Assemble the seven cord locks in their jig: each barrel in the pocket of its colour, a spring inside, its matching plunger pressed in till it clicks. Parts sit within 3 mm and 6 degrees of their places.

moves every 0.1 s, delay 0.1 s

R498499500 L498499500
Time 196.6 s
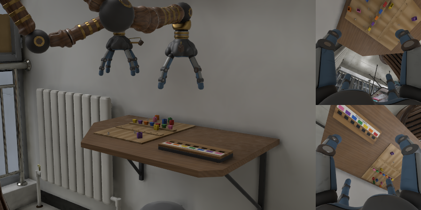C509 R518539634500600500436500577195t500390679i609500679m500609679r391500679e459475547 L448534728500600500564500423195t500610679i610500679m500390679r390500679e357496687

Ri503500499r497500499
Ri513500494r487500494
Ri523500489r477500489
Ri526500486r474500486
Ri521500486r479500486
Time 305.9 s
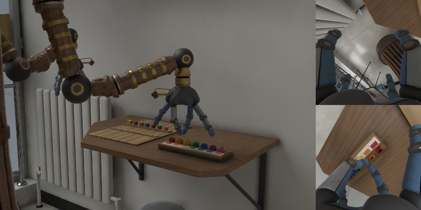C509 R520584611499600500565501576005t500488679i637500665m500512679r363500665e422537588 L383560747500600500587500451195t500610679i610500679m500390679r390500679e344526657

R504506497500499499500
R499504499m500498499
R499501500
hold
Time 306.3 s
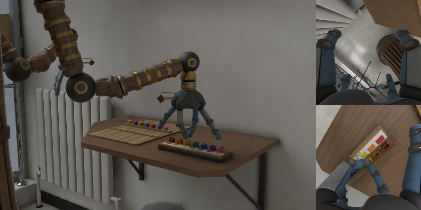C509 R523587609500600500563501577005t500487679i637500665m500512678r363500665e423537588 L382560747500600500587500451195t500610679i610500679m500390679r390500679e344526657

hold
hold
R498501500
R497503500
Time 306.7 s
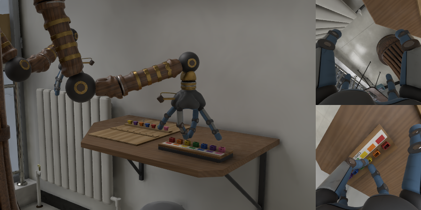C509 R523587609500600500563500577005t500487679i637500665m500512678r363500665e423537588 L382560747500600500587500451195t500610679i610500679m500390679r390500679e344526657

R497504500
R498504500
R499503500
Rm500498499
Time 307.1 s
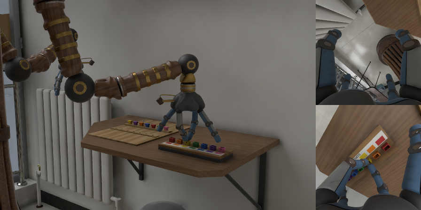C509 R522589610500600500563500577005t500487679i637500665m500512678r363500665e422537589 L382560747500600500587500451195t500610679i610500679m500390679r390500679e344526657

Rt500501500m500499500
Rt500499500m500501500
Rt500498500m500501500
Rt500498500m500502500
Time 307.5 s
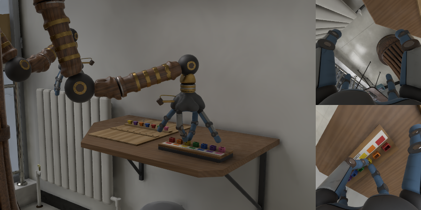C509 R522589610500600500563500577007t500486679i637500665m500513679r363500665e422537589 L382560747500600500587500451195t500610679i610500679m500390679r390500679e344526657

hold
Ri503500498r497500497
Ri506500495m500501500r494500495
Ri507500495m500501500r493500494
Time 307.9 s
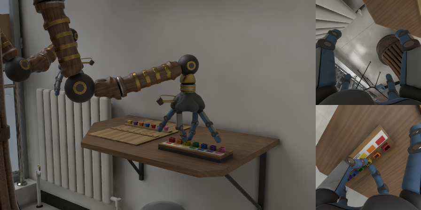C509 R522589610500600500563500577010t500485679i640500663m500514679r361500663e422537589 L382560747500600500587500451195t500610679i610500679m500390679r390500679e344526657

Ri505500496r494500495
Ri503500497r496500497
R499498500t500497500m500503500
R499493500r499500499
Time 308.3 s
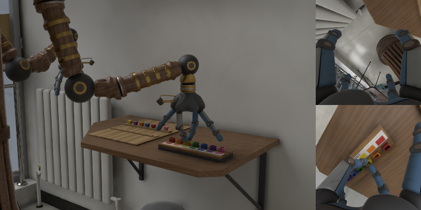C509 R523589610500600500563500577011t500484679i645500658m500516679r354500658e422537589 L382560747500600500587500451195t500610679i610500679m500390679r390500679e344526657

R497487504i501500499
R492483518
R487484533r497500497
R483490544i501500500
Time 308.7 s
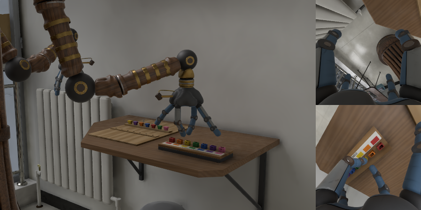C509 R520583617500600500563500577016t500482679i645500658m500518679r357500661e422537590 L382560747500600500587500451195t500610679i610500679m500390679r390500679e344526657

R481495550
R481498552
R481499551501500500500
R481499551r496500496
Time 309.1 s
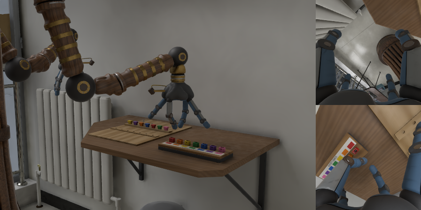C509 R514582637500600499564501577016t500482679i646500657m500518679r357500660e422538594 L382560747500600500587500451195t500610679i610500679m500390679r390500679e344526657

R480499551e509497508
R480499552
R481499551r497500497
R481499552
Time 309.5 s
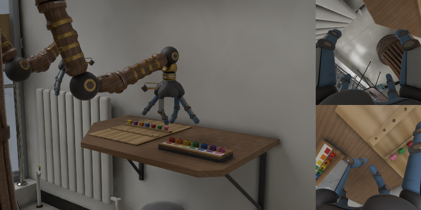C509 R505582663500600499564500577016t500482679i646500657m500518679r357500660e426536600 L382560747500600500587500451195t500610679i610500679m500390679r390500679e344526657

R481498552
R480499551r497500497
R480499551
R481499551
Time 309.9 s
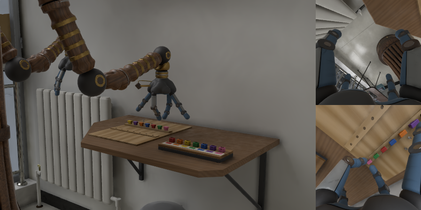C509 R498583683500600499564501577016t500482679i646500657m500518679r358500661e430534605 L382560747500600500587500451195t500610679i610500679m500390679r390500679e344526657

R481498551r497500497
R482499549
R483501546r497500497e517487525
R486504538r497500497e514488521
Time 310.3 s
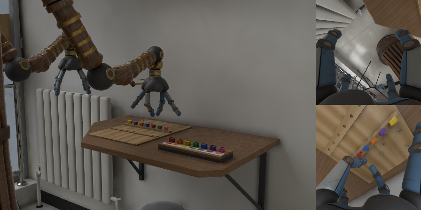C509 R491583705500600499564501577016t500482679i646500657m500518679r360500662e437530616 L382560747500600500587500451195t500610679i610500679m500390679r390500679e343526657

R489506528r497500497
R494507515r494500494
R498507505
R499505500
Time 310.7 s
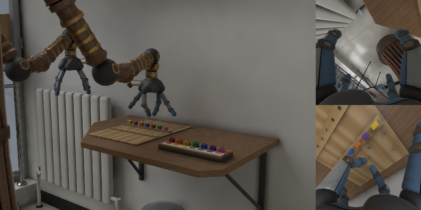C509 R488586716500600499564500577016t500482679i646500657m500518679r360500663e441526623 L382560747500600500587500451195t500610679i610500679m500390679r390500679e343526657

hold
R499499499
hold
hold
R499504499
